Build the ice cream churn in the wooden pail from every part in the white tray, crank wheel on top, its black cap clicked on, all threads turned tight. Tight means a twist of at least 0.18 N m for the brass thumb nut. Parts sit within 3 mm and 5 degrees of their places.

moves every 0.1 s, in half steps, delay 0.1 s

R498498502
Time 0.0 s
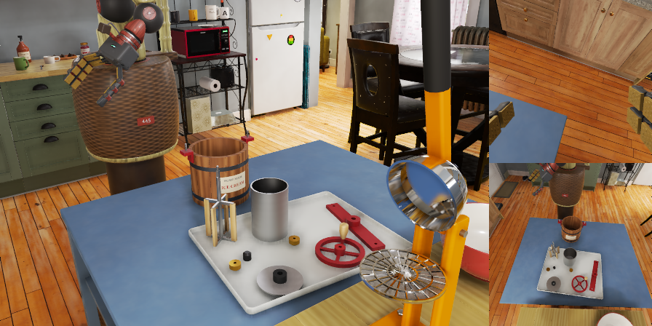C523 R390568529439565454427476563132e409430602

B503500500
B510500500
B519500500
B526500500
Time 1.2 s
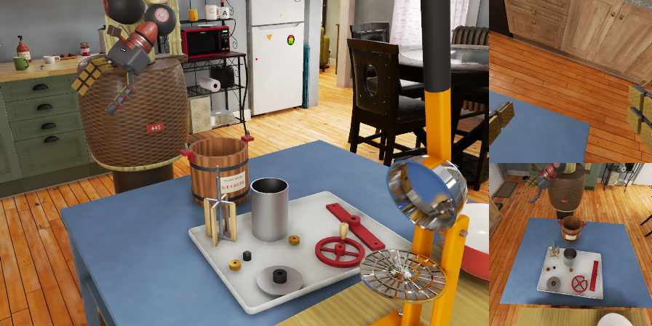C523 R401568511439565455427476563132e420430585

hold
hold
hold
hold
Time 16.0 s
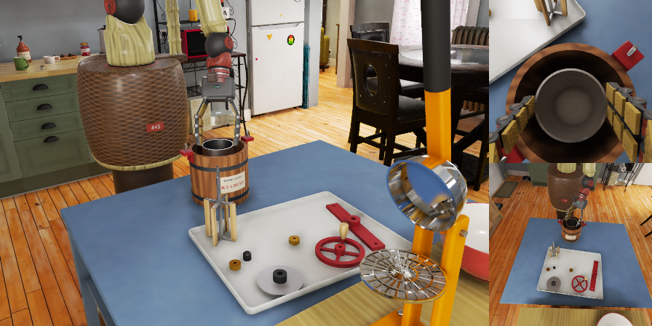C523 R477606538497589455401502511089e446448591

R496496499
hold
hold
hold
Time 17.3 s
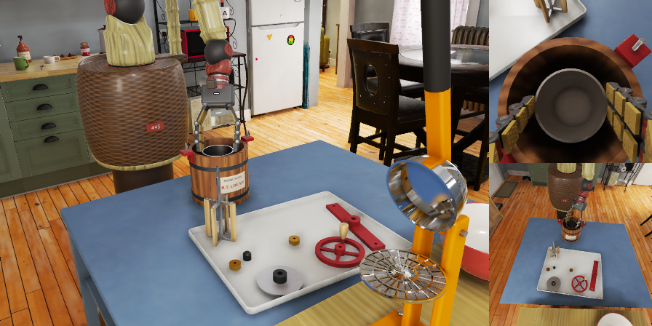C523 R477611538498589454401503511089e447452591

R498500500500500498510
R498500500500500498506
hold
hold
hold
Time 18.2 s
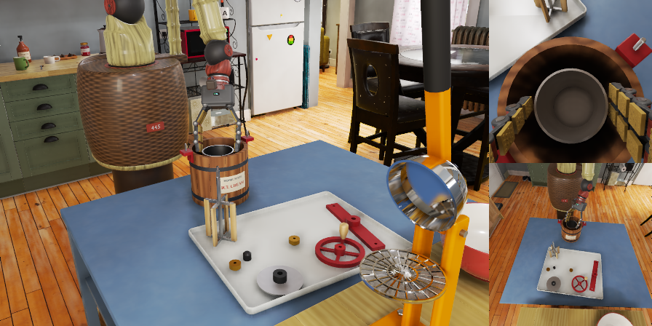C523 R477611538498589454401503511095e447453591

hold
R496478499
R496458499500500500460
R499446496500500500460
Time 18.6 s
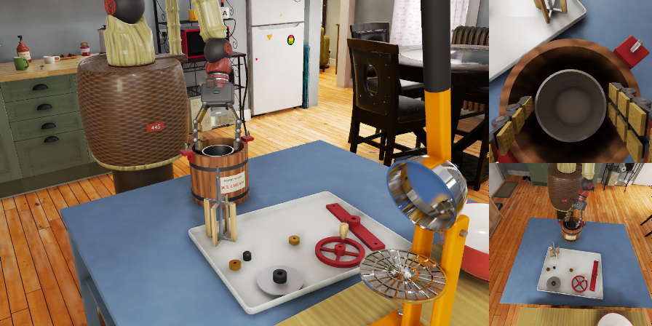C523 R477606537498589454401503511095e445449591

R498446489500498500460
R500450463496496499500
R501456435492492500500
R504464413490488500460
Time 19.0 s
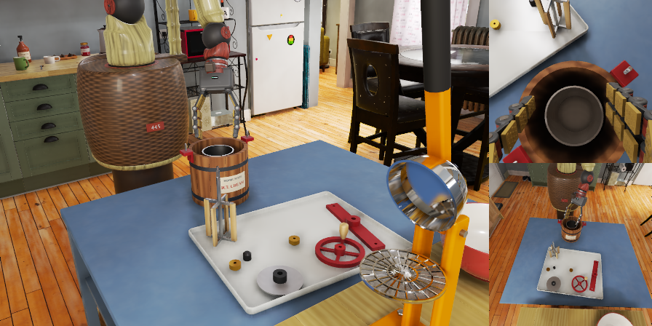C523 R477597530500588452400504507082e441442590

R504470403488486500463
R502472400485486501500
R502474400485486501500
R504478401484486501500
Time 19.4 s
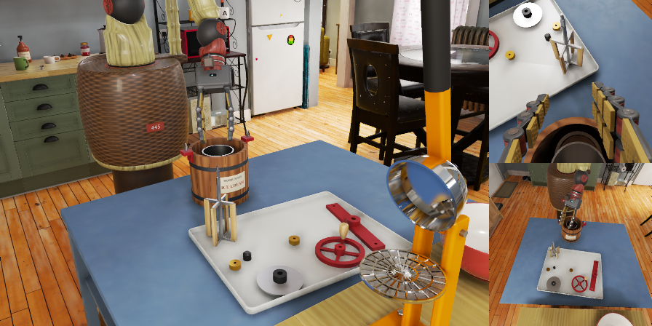C523 R478591505505582444400503495045e437444584

R504480401484486501500
R503482407485488501500
R503484415487490501500
R501490435492492500500
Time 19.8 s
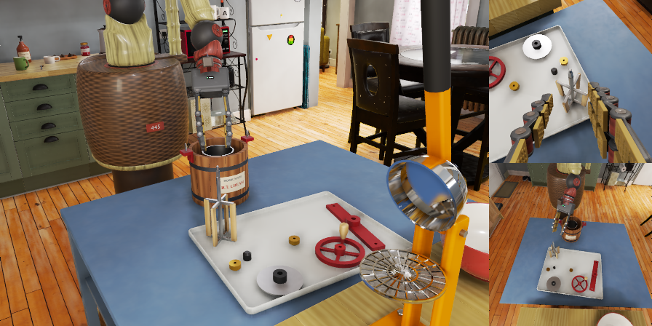C523 R479588487509578437401501487045e435449577

R501492457
R498494479496500499500
hold
hold
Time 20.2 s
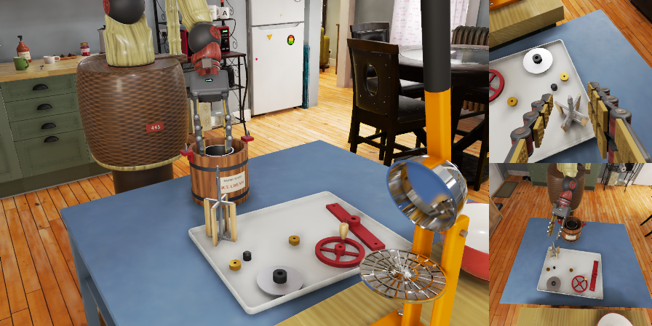C523 R480588481510576436401500486045e435450575

R497496504500500500500
hold
hold
R499514485
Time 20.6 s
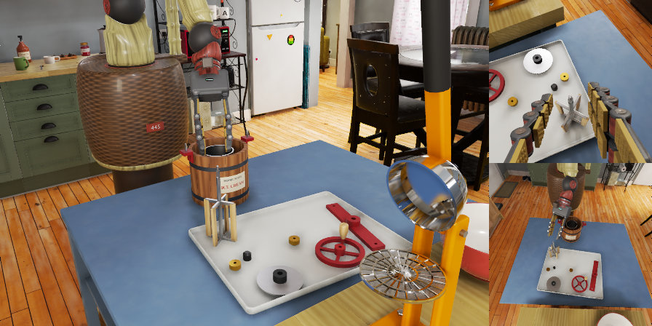C523 R480588481510576436401500486045e435450575

R501532476
R501552476
R499560484
R497558493
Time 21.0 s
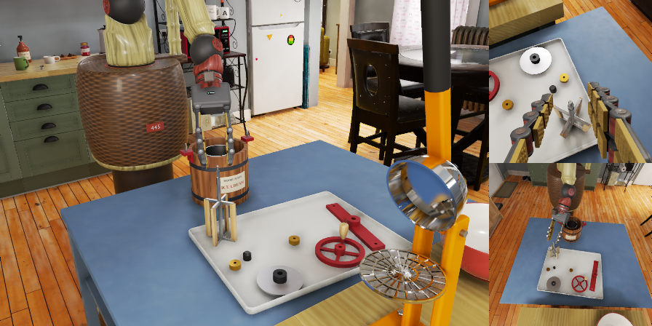C523 R481600476509576436401500486045e438460569

R496550499
R496538501
R495528503
R498512502
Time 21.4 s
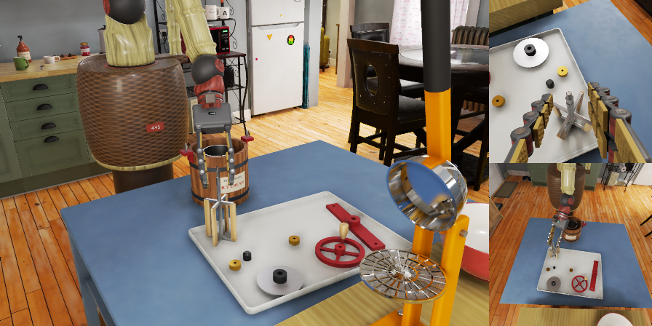C523 R481608476509576436401500486045e439468567

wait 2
R496496501500500500460
R496496499500500500460
R496496499500500500460
hold
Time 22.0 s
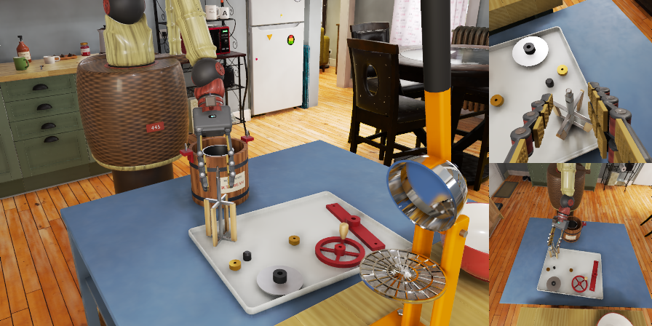C523 R481608476509576436401500486045e440468567

hold
R498498502500500500460
R498498502500500500463
hold
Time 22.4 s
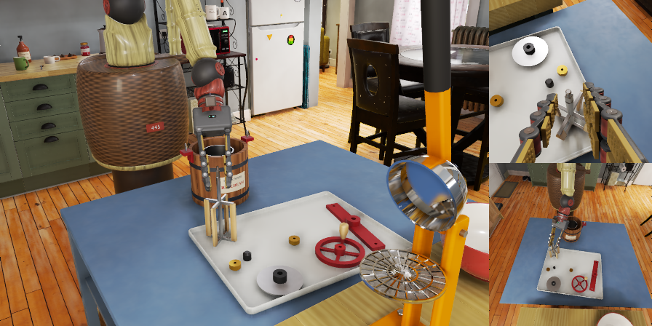C523 R481608476509576436401500486024e440468567

hold
hold
hold
hold
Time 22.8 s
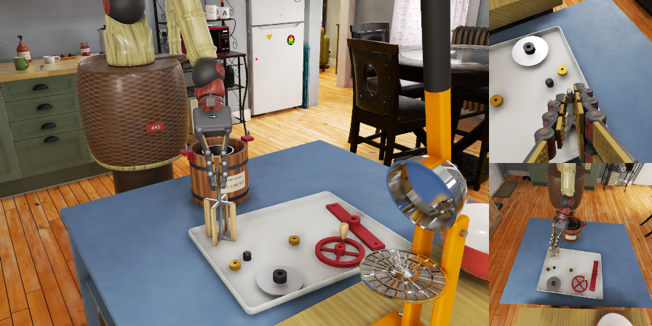C523 R481608476509576436401500486009e440468567

hold
hold
hold
hold
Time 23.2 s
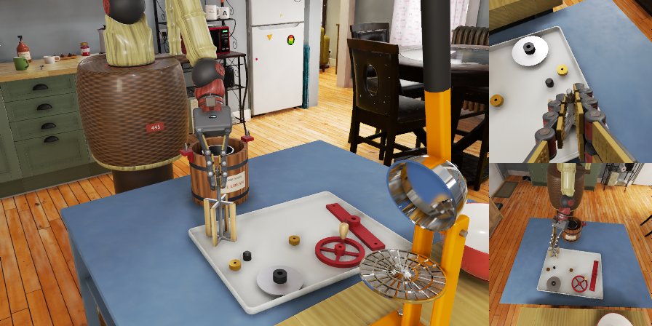C523 R481608476509576436401500486008e440468567

R496476501
R497452505
R497424516500508500500
R494410529500516500500
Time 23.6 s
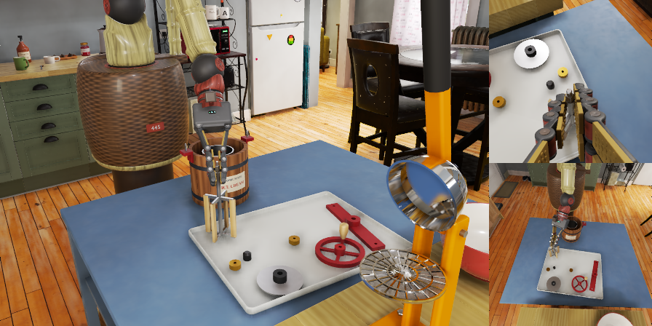C523 R481602477509576436401500486008e439461570

R495406542500522500500
R494410556500524500500
R494414566500526500500
R491418572502528500500
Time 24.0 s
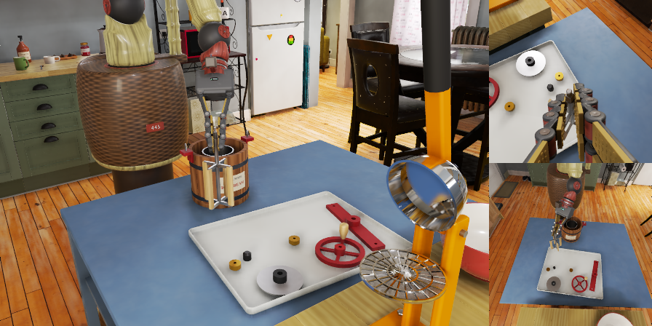C523 R480581489498576435400501505008e439444579

R490424578502528500500
R491432584500528500500
R491440590500526500500
R491444592502526500500
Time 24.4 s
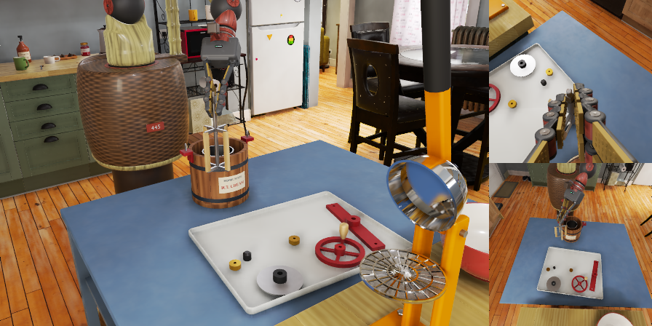C523 R479568504487576437402501522008e438432592

R490454596502528500500
R489464600502528500500
R490482598500524502500
R491498592500520502500
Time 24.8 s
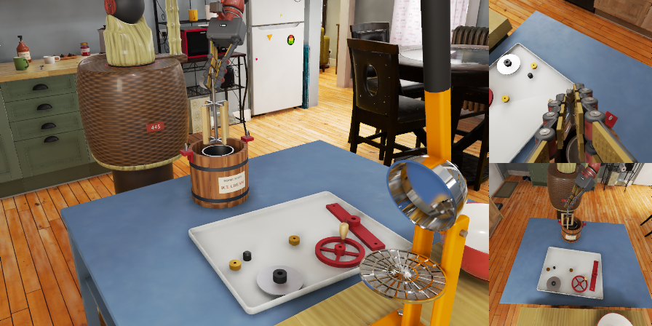C523 R477559528474576441409501542008e436427602

R492512570502514500500
R493514543
R494510521
R494502507
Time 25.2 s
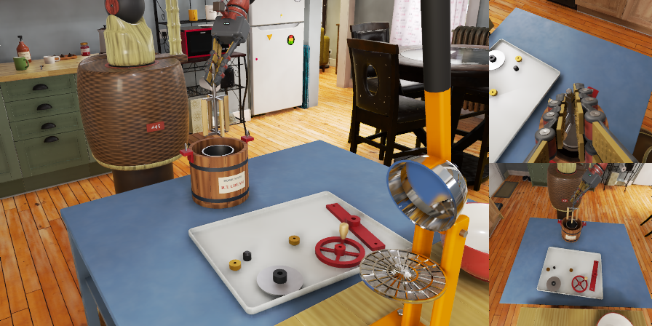C523 R477562538470577443412500547008e438427605

hold
hold
hold
hold
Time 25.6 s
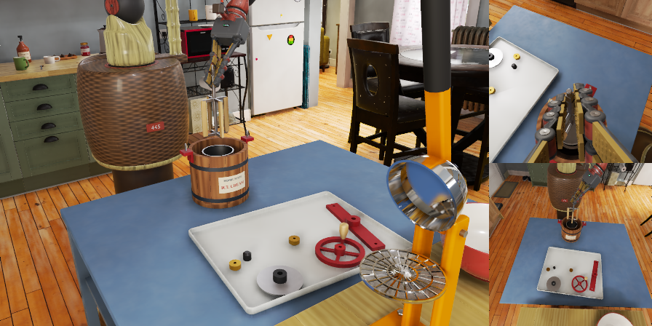C523 R477562538470577444412500547008e438427605

R498496502
R498496502
R498496502
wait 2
R498512500498502500500
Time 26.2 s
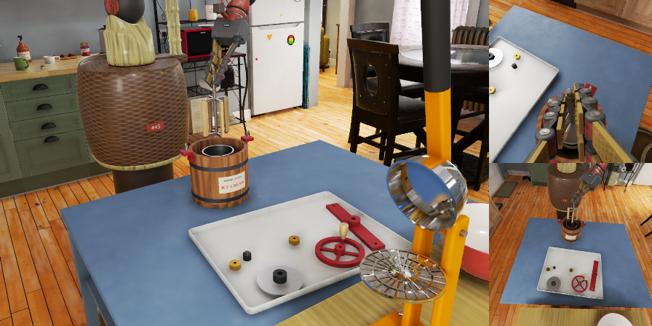C523 R477562538470577443412501547008e438427605

R498528500
R498540500
R498542500
R496534501500500500500
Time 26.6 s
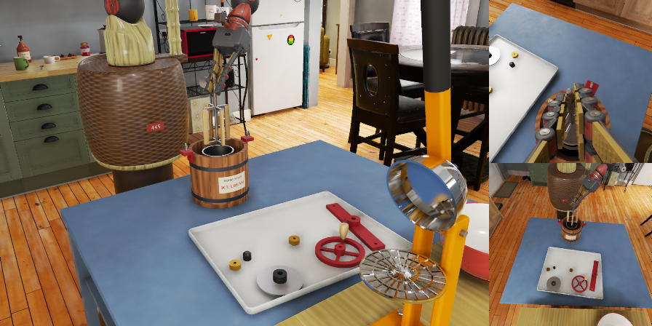C523 R477570538469576443412501548008e444432602

R495522503
R496514501
R496512501
hold
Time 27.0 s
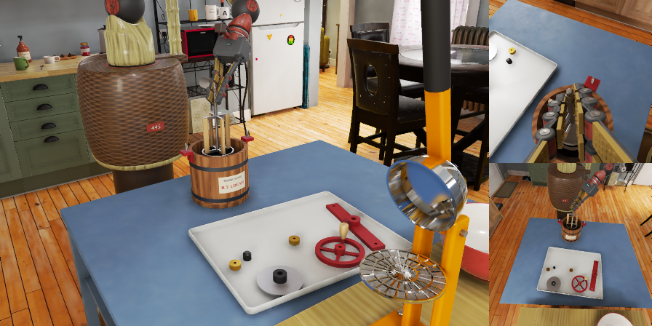C523 R477575538469576443412500548008e446435601

R498500502
hold
hold
R496512501
R496532501
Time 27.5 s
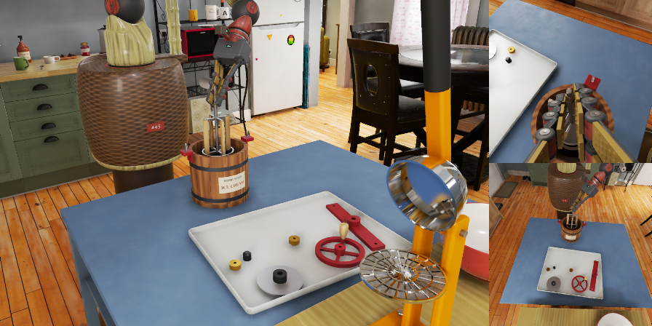C523 R477576538469576443412501548008e448436601

R496550499
R498558500
R498562502
R496560501
